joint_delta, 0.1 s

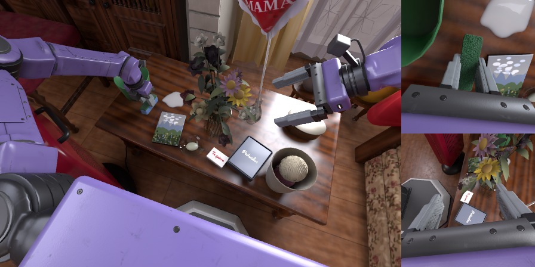R joints 116 56 70 113 126 63 -82, 436 -61 731, -11 74 -67, 97 23 9, 94. L joints 108 55 32 86 99 48 2, 522 395 427, 10 -9 -99, -4 -100 9, 28. Torso joints 402. Camera 111 21 1099, 45 15 -88, 33 -95 0

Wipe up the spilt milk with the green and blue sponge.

R500500500500500500499500 L444374529433491454709491
